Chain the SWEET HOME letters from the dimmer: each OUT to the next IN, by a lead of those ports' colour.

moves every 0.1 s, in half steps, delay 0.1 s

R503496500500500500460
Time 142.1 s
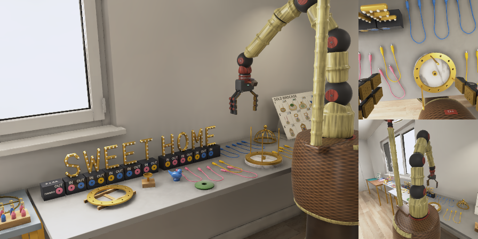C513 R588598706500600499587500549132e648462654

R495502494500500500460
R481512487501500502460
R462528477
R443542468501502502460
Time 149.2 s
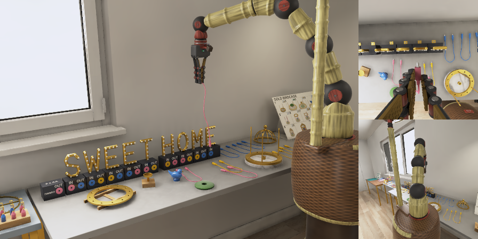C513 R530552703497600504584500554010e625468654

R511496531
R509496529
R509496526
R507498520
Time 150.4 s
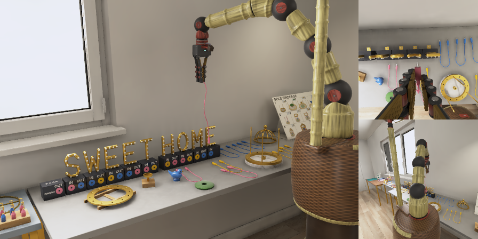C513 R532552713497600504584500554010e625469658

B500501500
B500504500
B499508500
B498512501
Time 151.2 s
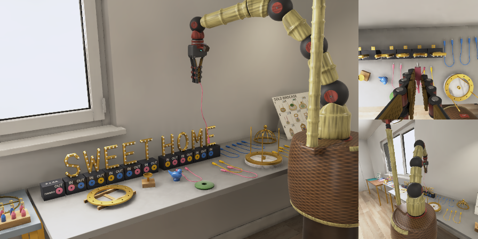C513 R525552707497600504584500554010e618469654

B496533501
B495537502
B494541502
B494545502
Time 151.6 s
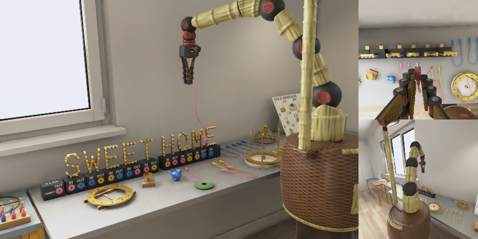C513 R513552699497600504584500555010e608469646

B494547502
B494550502
B493553502
B493555502
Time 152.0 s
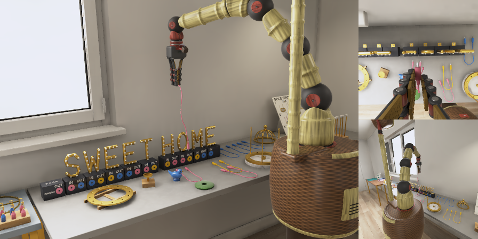C513 R497552686497600504583500555010e592469634

B493557503
B493559503
B492561503
B492562502
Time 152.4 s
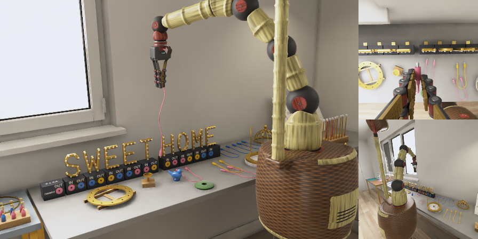C513 R477552670497600504583500556010e574469619

B492562502
B492562503
B492563503
B492563503
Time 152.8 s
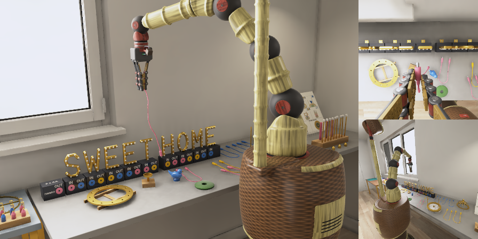C513 R457552653497600504583500556010e553469603

B492563502
B492561502
B492560502
B492559503
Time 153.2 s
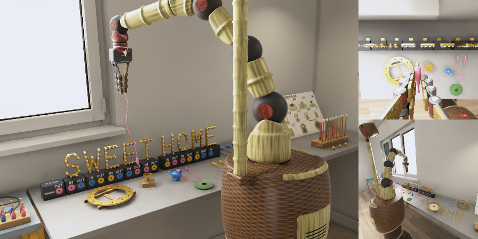C513 R436552636497600504582500557010e533469587

B492558503
B493555503
B493552502
B494550502
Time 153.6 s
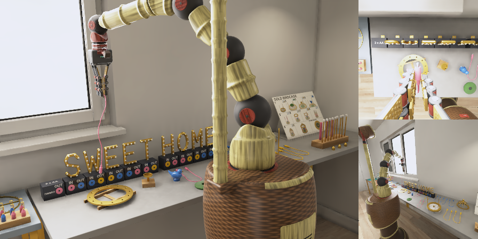C513 R417552620497600504582500558010e514469571

B494548502
B495544502
B495541501
B495537501
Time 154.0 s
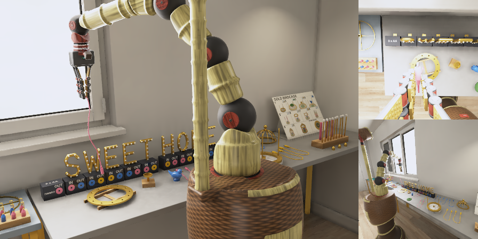C513 R402552607497600504581500558010e499469559

B495533501
B496529502
B497526501
B497522501
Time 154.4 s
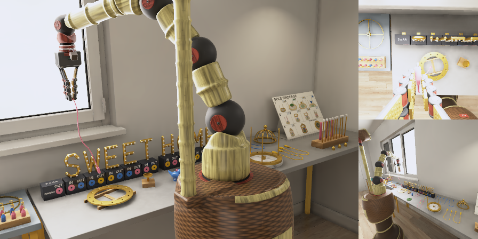C513 R392552598497600504581500558010e488469549

B498517501
B499512501
B499508500
hold
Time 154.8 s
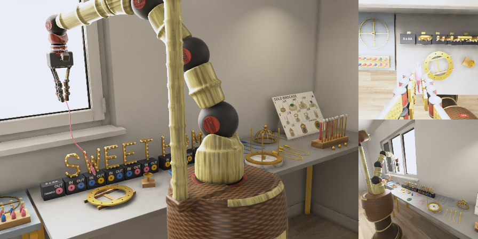C513 R386552594497600504581500558010e482469544

hold
hold
hold
hold
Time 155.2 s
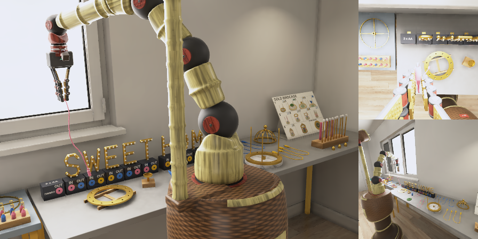C513 R386552594497600504581500558010e481469544

hold
hold
hold
hold
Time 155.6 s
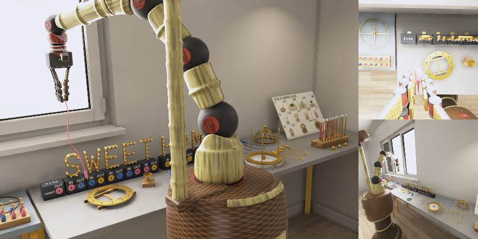C513 R386552593497600504581500558010e481469544

hold
hold
hold
R504496499
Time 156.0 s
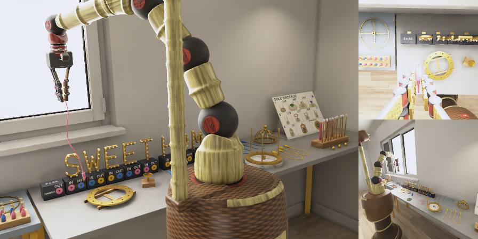C513 R386552593497600504581500558010e481469544

hold
hold
hold
hold
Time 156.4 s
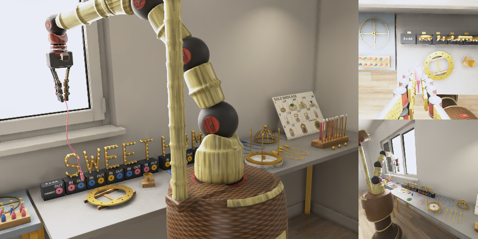C513 R386552593497600504581500558010e481469544

hold
hold
hold
hold
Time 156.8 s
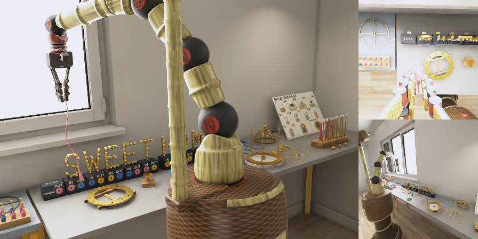C513 R386552593497600504581500558010e481469544

hold
hold
hold
hold
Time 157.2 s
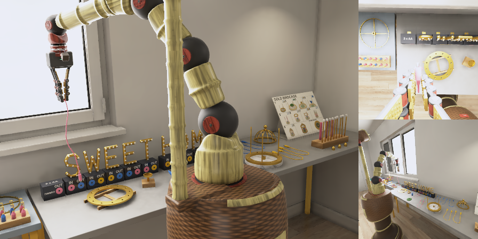C513 R386552593497600504581500558010e481469544

hold
hold
hold
R506500505
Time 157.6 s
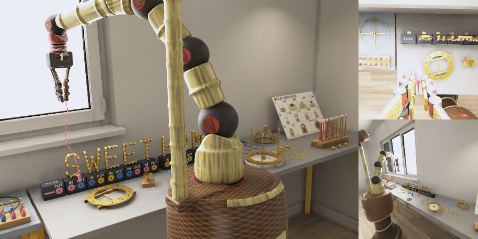C513 R386552593497600504581500558010e481469544

R510506513
R509516521
R502524526
R496534531
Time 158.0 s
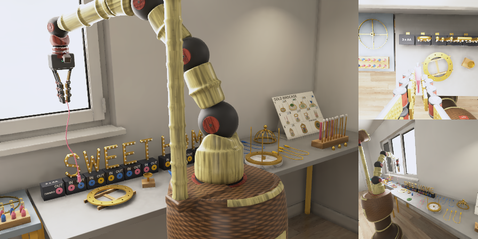C513 R387554596497600504581500558010e481470545

R492538532
R486540531
R484536528
R485538527
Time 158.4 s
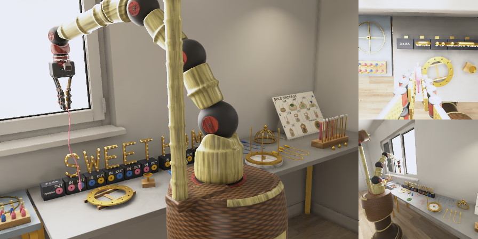C513 R384563603497600504581500558010e477474549

R488538530
R490540533
R493540533
R493538531
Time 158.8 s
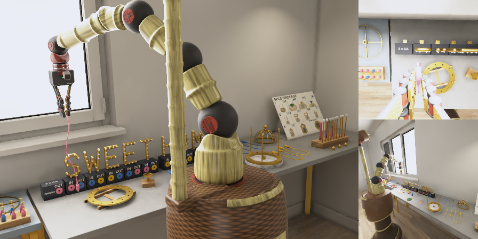C513 R381572610497600504581500558010e472479554

R494538525
R496538518
R503544508
R522566493
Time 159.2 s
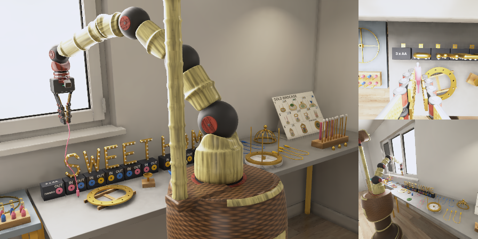C513 R379580614497600504581500558010e468484558

R542586480501502502500
R564594468
R575588462500502500500
R570590456
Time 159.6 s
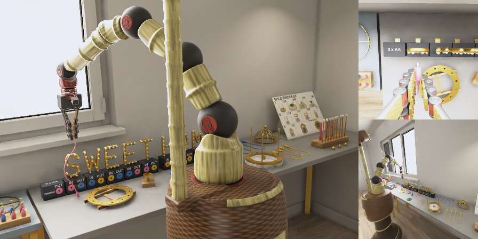C513 R388598610497600505582500557010e470484557

R550598453499502498500
R509604453
R470602455500504500500
R442598459
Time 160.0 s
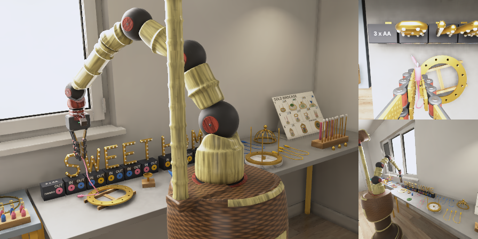C513 R394619601498600504583500556010e470486556

R435594459498502501500
R432592462
R435592469500502503500
R449590489
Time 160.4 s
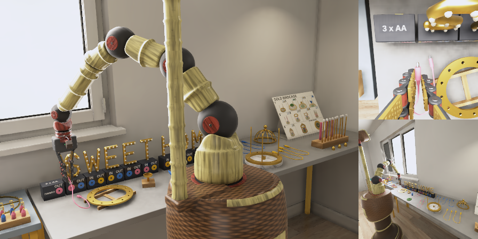C513 R380639593499600504584499555010e456500556

R463580511
R476558524
R484534525
R492510516
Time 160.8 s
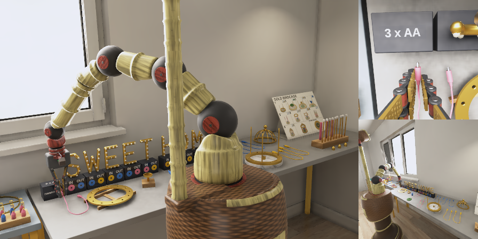C513 R372655595498600504584500554010e446516558

hold
hold
R503496500
hold
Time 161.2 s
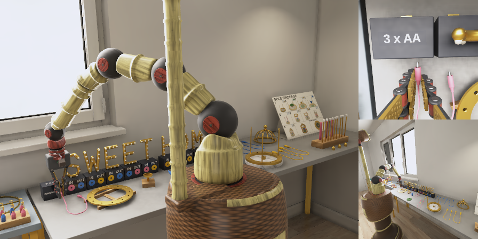C513 R372656597497600504584500554010e446518560

R499494506
R497488510
R499490511
R499494508
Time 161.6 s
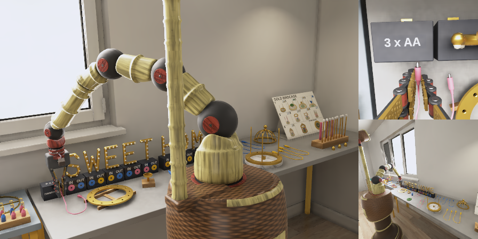C513 R371655598497600504584500554010e445518560

R499496508
R496494508
R496494508
R494492512
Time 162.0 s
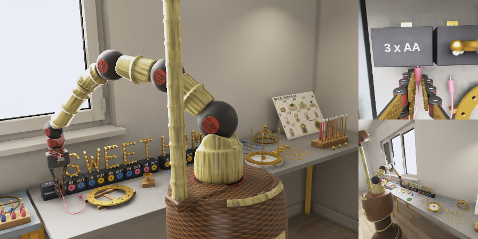C513 R370655600498600504584500554010e445519561

R493492513
R489490516
R488490517
R486488521
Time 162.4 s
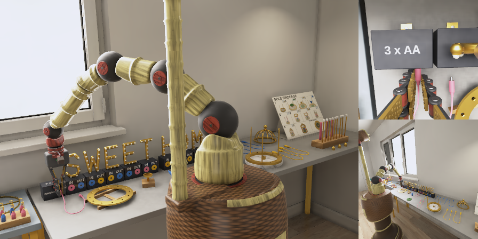C513 R370655600499600502584500554010e445521562

hold
hold
R495492509
R500494503
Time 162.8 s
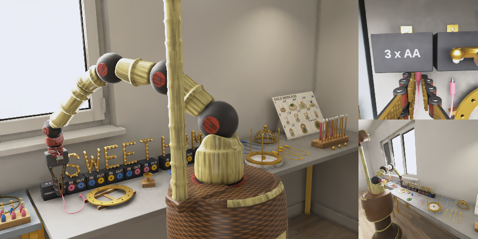C513 R369655601499600502584500554010e444522563

R502496499
R505496496
hold
hold
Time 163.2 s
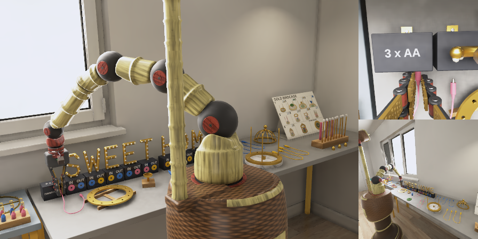C513 R369655601497600504584500554010e445521562

R506496498500502500512
hold
hold
R504496499500500500500
